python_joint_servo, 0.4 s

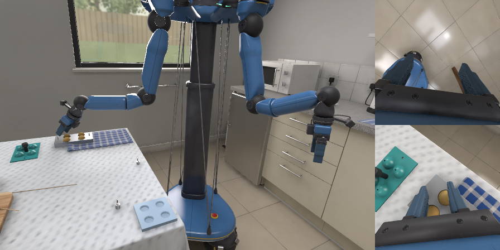R joints 73 5 86 -20 -56 -148, 172 -722 63, -10 -63 -77, -99 15 0, 40. L joints 37 10 105 1 -111 -147, 420 469 156, 8 4 -100, 94 -35 6, 94. Torso joints 722. Base. Camera 1206 16 526, -94 -6 -34, -8 100 5
right.servo_j([1.269, 0.079, 1.504, -0.345, -0.974, -2.584])
right.gripper.move(0.040)
left.servo_j([0.648, 0.183, 1.830, 0.018, -1.931, -2.564])
left.gripper.move(0.094)
torso.move(0.722)
base.move(0.000, 0.000, 0.000)

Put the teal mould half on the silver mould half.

right.servo_j([1.203, 0.256, 1.328, -0.275, -0.941, -2.707])
right.gripper.move(0.048)
